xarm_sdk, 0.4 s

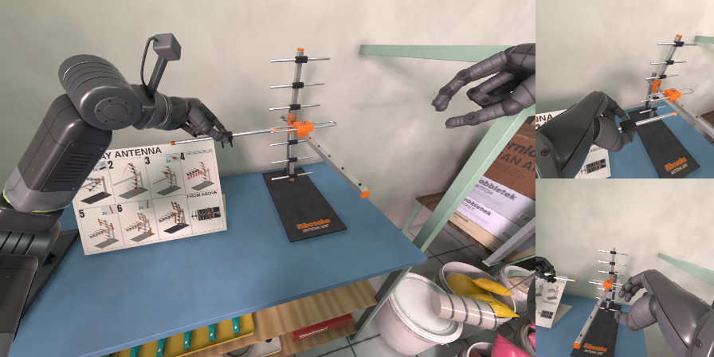R 489 -221 422, 26 64 -72, 86 18 47, 24, tips 15 28 124, 24 66 125, 6 66 125, -10 40 66, -22 39 59. L 545 182 342, 33 -58 -74, -93 -35 -14, 8, tips 16 -31 124, 16 -63 125, 7 -45 63, -10 -43 56, -22 -42 51. Base. Head 9 29. Camera 146 14 515, 80 13 -58, 15 -99 -2
right.set_servo_cartesian([488.6, -221.2, 422.2, 147.1, -30.6, 120.1])
right.set_gripper_position(209)
right.move_thumb(14.9, 27.6, 124.5)
right.move_index(23.7, 66.2, 125.4)
right.move_middle(6.2, 66.0, 125.3)
right.move_ring(-9.9, 40.2, 65.8)
right.move_little(-21.6, 38.9, 59.0)
left.set_servo_cartesian([544.8, 182.1, 342.2, -169.6, -41.1, -76.0])
left.set_gripper_position(72)
left.move_thumb(15.6, -30.8, 123.7)
left.move_index(15.6, -62.6, 124.8)
left.move_middle(6.8, -45.3, 62.9)
left.move_ring(-9.9, -42.7, 55.8)
left.move_little(-21.8, -41.8, 50.6)
base.move(0.0, 0.0, 0.0)
head.move(8.6, 28.5)

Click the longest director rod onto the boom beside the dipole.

right.set_servo_cartesian([488.4, -221.8, 422.4, 147.0, -30.7, 120.2])
right.move_thumb(15.1, 27.1, 124.2)
right.move_middle(6.2, 65.8, 125.2)
right.move_ring(-9.9, 40.4, 65.1)
right.move_little(-21.4, 39.2, 58.7)
left.set_servo_cartesian([602.4, 107.1, 359.3, -173.2, -41.0, -70.8])
left.set_gripper_position(0)
left.move_thumb(17.1, -43.6, 119.8)
left.move_index(17.3, -51.0, 121.1)
left.move_ring(-10.0, -43.0, 55.8)
left.move_little(-21.4, -41.8, 50.5)
base.move(-0.1, 0.0, 0.0)
head.move(8.5, 28.5)
